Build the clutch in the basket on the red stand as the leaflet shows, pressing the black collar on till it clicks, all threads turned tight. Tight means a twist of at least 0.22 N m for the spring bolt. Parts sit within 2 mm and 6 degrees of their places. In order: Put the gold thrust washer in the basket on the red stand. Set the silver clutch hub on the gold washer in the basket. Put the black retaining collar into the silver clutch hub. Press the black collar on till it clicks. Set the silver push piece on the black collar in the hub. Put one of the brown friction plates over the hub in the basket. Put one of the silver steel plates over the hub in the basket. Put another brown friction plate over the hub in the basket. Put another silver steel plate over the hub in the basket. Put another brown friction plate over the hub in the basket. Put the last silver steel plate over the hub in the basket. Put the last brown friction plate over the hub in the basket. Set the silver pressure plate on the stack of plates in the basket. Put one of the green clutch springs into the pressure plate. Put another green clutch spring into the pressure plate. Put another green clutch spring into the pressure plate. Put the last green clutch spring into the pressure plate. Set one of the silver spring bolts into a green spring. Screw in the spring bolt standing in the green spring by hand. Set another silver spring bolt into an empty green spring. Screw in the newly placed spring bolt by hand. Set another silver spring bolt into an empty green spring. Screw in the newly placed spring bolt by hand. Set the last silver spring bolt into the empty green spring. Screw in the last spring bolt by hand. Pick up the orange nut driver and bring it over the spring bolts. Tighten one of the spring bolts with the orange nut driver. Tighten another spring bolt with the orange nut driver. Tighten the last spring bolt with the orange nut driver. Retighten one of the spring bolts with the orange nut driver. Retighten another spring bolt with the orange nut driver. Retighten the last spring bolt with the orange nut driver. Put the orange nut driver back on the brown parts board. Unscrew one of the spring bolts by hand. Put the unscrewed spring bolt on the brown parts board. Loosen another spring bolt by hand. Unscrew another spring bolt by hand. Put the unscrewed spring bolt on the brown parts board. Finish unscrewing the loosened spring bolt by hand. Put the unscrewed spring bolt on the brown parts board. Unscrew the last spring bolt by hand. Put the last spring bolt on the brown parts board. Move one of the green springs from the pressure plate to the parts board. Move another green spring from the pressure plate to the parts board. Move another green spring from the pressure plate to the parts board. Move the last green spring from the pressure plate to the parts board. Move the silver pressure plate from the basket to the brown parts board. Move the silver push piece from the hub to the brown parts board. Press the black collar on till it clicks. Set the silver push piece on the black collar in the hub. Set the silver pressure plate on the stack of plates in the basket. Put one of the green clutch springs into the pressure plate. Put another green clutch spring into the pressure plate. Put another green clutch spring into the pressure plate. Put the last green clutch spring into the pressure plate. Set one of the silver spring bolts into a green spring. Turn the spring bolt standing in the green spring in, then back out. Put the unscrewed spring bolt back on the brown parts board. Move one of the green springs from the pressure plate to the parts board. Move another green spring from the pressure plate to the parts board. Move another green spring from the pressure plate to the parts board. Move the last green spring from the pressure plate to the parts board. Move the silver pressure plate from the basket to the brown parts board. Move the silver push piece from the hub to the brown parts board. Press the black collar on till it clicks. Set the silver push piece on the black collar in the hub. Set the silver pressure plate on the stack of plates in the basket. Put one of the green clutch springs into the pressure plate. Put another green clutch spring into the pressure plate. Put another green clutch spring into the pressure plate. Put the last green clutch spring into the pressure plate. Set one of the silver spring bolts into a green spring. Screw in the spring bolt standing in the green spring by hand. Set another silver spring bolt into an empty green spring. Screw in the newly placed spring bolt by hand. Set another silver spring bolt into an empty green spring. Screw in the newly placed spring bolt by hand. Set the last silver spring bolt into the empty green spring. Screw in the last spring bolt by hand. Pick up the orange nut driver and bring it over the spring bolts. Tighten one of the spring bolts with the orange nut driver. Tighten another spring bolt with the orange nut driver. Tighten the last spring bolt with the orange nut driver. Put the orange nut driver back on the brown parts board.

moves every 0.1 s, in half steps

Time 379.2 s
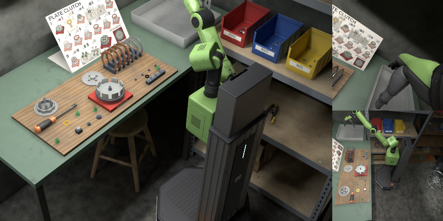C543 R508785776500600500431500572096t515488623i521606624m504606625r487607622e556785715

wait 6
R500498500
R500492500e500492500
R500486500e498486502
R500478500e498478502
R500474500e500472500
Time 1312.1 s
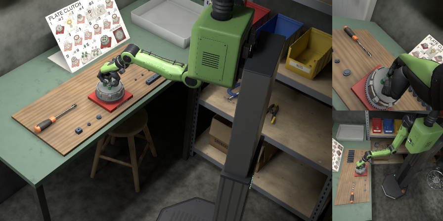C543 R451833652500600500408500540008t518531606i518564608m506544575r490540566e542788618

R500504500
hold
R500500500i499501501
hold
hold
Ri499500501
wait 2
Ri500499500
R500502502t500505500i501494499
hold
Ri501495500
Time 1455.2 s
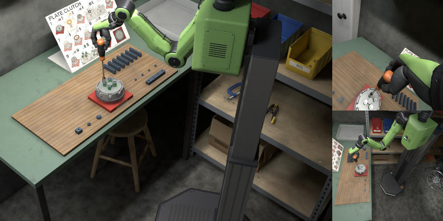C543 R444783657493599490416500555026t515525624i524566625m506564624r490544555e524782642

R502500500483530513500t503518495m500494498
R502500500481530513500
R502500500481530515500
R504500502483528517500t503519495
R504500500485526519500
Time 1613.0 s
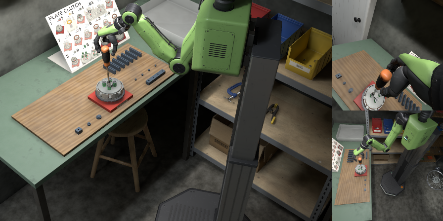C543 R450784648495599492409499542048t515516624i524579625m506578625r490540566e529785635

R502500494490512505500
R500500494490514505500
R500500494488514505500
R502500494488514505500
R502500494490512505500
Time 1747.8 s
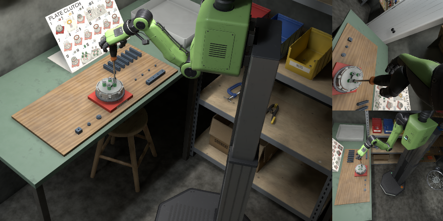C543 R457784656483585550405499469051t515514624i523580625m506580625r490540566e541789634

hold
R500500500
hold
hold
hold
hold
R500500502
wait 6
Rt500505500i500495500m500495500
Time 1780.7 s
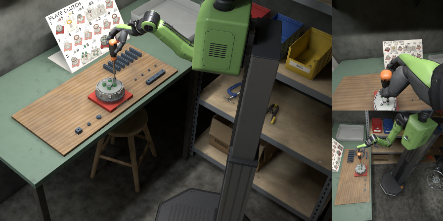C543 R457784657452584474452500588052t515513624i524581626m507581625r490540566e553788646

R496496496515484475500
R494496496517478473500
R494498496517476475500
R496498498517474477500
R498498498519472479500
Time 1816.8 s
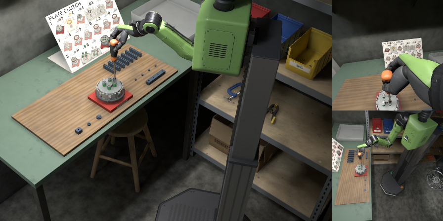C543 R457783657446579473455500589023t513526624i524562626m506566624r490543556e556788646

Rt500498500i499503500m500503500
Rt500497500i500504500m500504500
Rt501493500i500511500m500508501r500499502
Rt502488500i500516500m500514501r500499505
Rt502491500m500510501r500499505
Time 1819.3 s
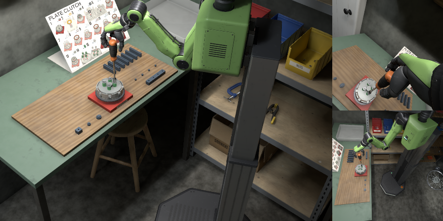C543 R457783656499600499411499545053t514512624i524581625m506581625r490540566e533785643

R498500496520468491500
R498500494520466493500
R500500494520466495500
R500500496520466495500
R502502496520468495500
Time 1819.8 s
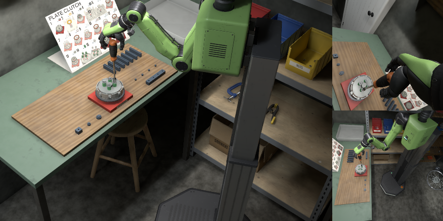C543 R457783656502598517401499517053t514512624i524581625m506581625r490540566e532785641

R502502496522468497500
R502502494522468499500
R502500494522468501500
R502500494524468503500
R502502496524468503500
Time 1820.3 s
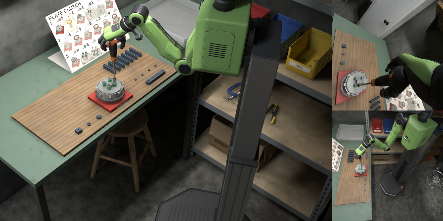C543 R457783656494593537401499488053t514512624i524581625m506581625r490540566e535787637

R502502496524470505500
R504502496526470507500
R504502496526472507500
R504504496524476507500
R504502498521480509500
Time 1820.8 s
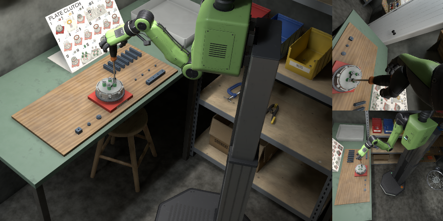C543 R457783655479582553407499464053t514512624i524581625m506581625r490540566e542789634

R502502498516486507500
R502502498508492504500
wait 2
R500500500500500500500
hold
R500498500
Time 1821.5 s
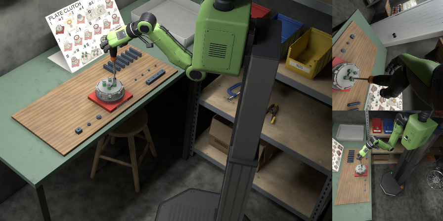C543 R457784655474578557409499459053t514512624i524581625m506581625r490540566e546790632

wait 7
R500500502
hold
hold
hold
Rt501505500i500495500m500495500
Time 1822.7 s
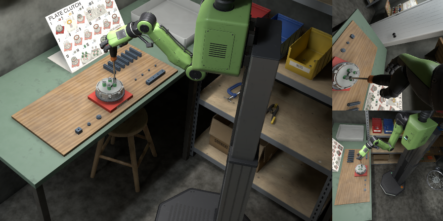C543 R457783656474578557409499459053t514513624i524581625m506580625r490540566e546790632

hold
Rt500505500i500495500m500495500
Rt500504500i500496500m500495500
Rt500504500i500496500m500495500
Rt500504500i500496500m500495500
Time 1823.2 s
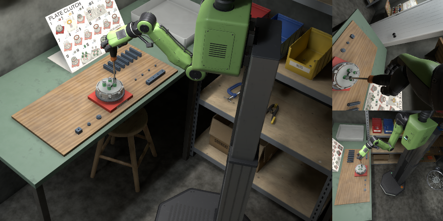C543 R457783656474578557409499459037t515520624i524573625m506572625r490540566e546790632

Rt500504500i500496500m500495500
Rt500504500i500496500m500495500
Rt500504500i500496500m500495500
Rt500499500i500496500m500501500
Rm500501500
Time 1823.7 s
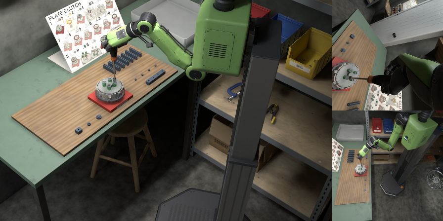C543 R457783656474578557409499459031t515522624i524567625m506568626r490540566e546790632

Ri500496501
hold
Rt500501500i499500500m500499500
Rt501515497i499495498m500493498r500500498
Rt502523494i499491496m500489496r500500497
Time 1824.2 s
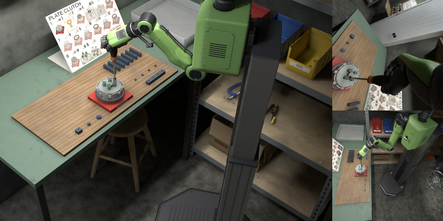C543 R457783656474578557409499459028t515523624i523565625m506567625r490540565e546790632

Rt501519495i499491497m500492496
Rt502521494i499490497m499490496r500500497
Rt502524493i498488497m499489496r500500497
Rt502525493m499488496
Rt502526492i498486496m500487495r500500497
R500500500500502500500t503528491m500486495
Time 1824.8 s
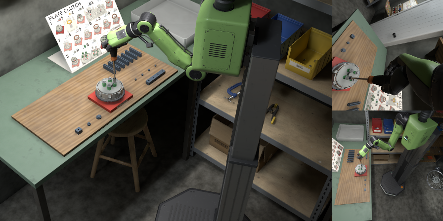C543 R457783656474578557409499459026t515524624i524564625m506567625r490541560e546790632

R500500502496504498500i498486495r500501497
R498500502492508496500t503529490
R496498502488512495500t503530490i498486495m499486494r500501498
R496498502484514493500t503531489i498486495r500501498
R496498502484516493500i498485495m499485494
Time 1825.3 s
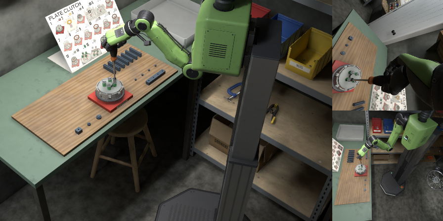C543 R457783656481583552406499467026t514524624i524564625m507566625r490542557e542789634

R498498502484516495500t504532488i497485495r499501499
R498498504484518497500t505533488
R498498504484518497500t506535486i497485494m498484493r500501500
R498498504486518497500t507536486i497484494
R498498502486518497500
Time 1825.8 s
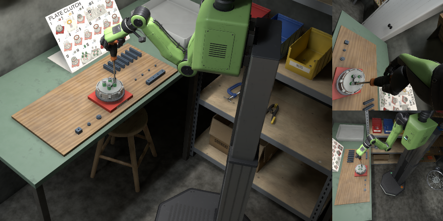C543 R457783656491590542402499481025t512524624i523563625m506566624r490543556e537788636

R498498502486518497500
R498498504486520497500
R498498504486520499500
R498498504486520499500t510537485
R498498504486520499500
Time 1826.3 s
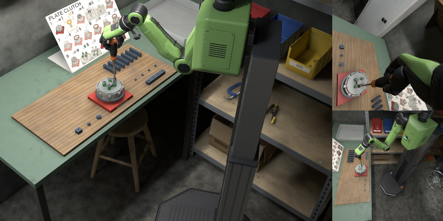C543 R456783656498595531400499497025t510524624i523562625m506566624r490543556e534786639

R500498504486518499500
R500498502490516501500t512537486m500484495
R500498502494510500500
Rt513537485
hold
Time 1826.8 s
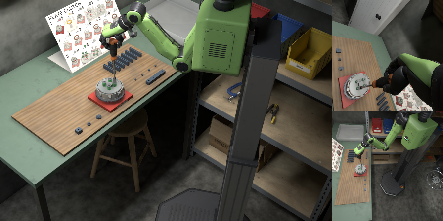C543 R456783657501597524400499507025t510524624i523562625m507566624r490543556e532786640

hold
Rt514537485m499483494
hold
R502500502
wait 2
Rt515537485
hold
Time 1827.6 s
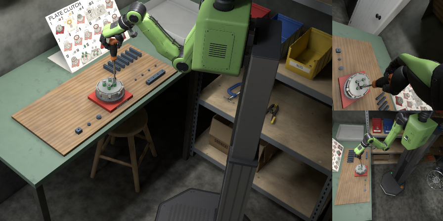C543 R456783657501597525400499507025t511524624i523562625m507566624r490543556e532786640

hold
hold
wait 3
R500500502498504500500
Rt515537484
hold
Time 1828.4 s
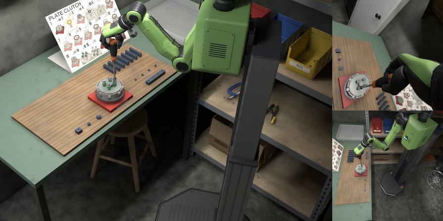C543 R456783657501597524400499508025t513524624i523562625m507566624r490543556e532786640

hold
hold
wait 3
Rt507520495i499492498m499492498
Rt499500500i500499500m500499500
Rt500498500i500501500m500501500
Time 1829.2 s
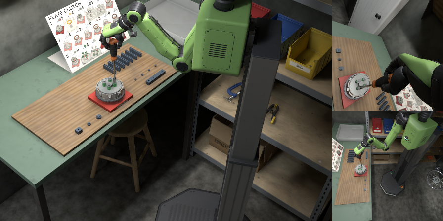C543 R456783657501597524400499508026t514524624i524563625m507567624r490543556e532785640

Rt501498500i500503500m500502500
Rt501498500i500504500m500504500
Rt501494499i500510500m500508500r500499502
Rt501489500i500515500m500514501r500499505
Rt501492500i500512500m500509501r500499505
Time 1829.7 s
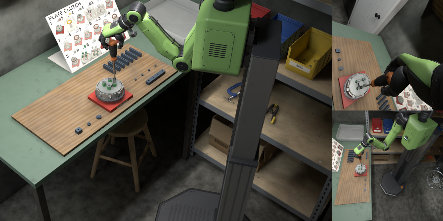C543 R456783657501597524400499508044t514516624i524574625m507576625r490542558e532785640

R500500500t500496500r500499505
Rr500499505
Rt500501500r500499504
Rr500499503
R500500500502498500500
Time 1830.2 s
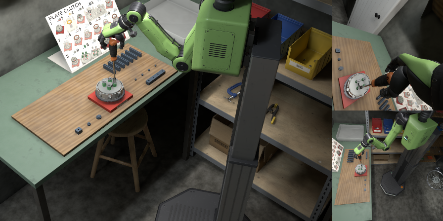C543 R456783657501597524400499509052t515513624i524580625m507581625r490541565e532785640

R500500498504494500500
R502500498508488500500
R502500496512482499500
R502500496516476501500
R502500496520474501500
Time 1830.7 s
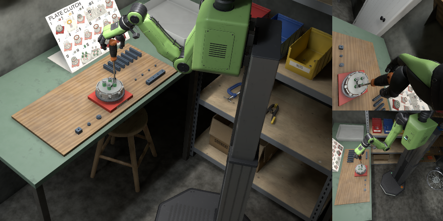C543 R456783657498595532400499496052t515513624i524580625m507581625r490540566e534786639

R504502496522472503500
R504502496522472503500
R504502494522472505500
R502502494524474507500
R504502496522476507500
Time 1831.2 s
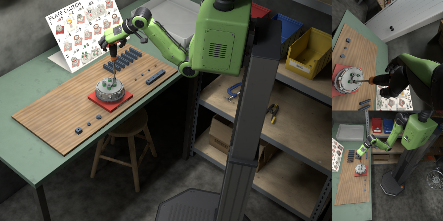C543 R457783656485586548404499472052t515513624i524580625m507581625r490540566e540788635

R504502498522478507500
R504502498518482507500
R502502498512488505500
R500500498506494504500
hold
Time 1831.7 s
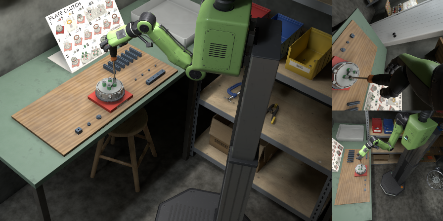C543 R457783656474578557409499459052t515513624i524580625m507581625r490540566e546790633

R500500500
hold
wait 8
Rt500505500i500495500m500495500
hold
Rt500505500i500495500m500495500
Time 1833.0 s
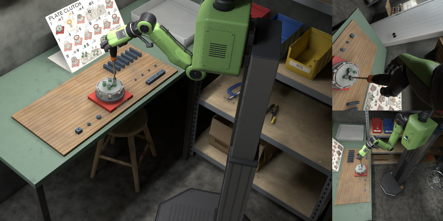C543 R457783656474578557409499459044t515517624i524576625m507576625r490540566e546790633

Rt500504500i500495500m500495500
Rt500504500i500495500m500495500
Rt500504500i500495500m500495500
Rt500504500i500495500m500495500
Rt500504500i500495500m500495500
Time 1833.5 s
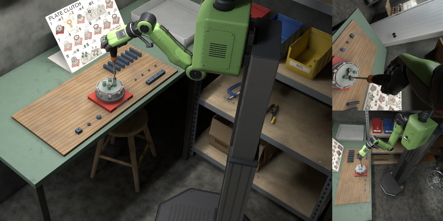C543 R457783656474578557409499459031t515523624i524568625m507569626r490540566e546790633

Rt500504500i500495500m500495500
Rt500499500i500499500m500494500
Rt501516496i499492498m499493497r500500499
Rt503534488i498485495m499486493r500500497
Rt505546479i497479492m499481490
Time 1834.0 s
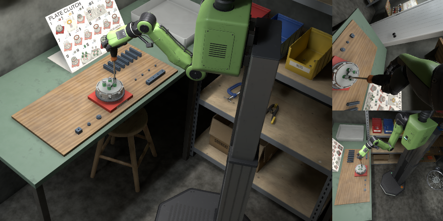C543 R457783656474578557409499459025t515525624i524566625m506565625r490540564e546790633

Rt505543480i497478491r500500497
Rt505543480i497476491m499479490r500500497
hold
Rr500500497
R500500500
Rt506544479i496477491r500501497
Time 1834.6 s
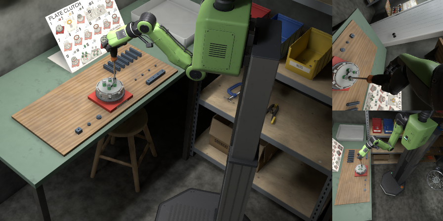C543 R457783656473578557409499459025t515525624i525565625m508565625r490541559e546790633

hold
hold
R500500502498502498500r500501498
R498500502494504496500
R498498502492508496500
R498498502490510495500
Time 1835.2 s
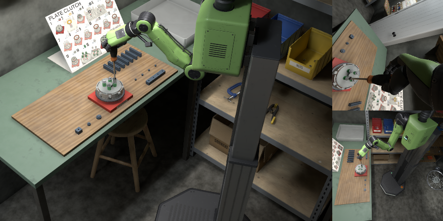C543 R457783656476580555408499462024t515525624i525565625m508565625r490542556e544790633

R498498502490510495500
R498498502490510495500
R500498502490510497500
R500498502488512497500
R500498500488512497500
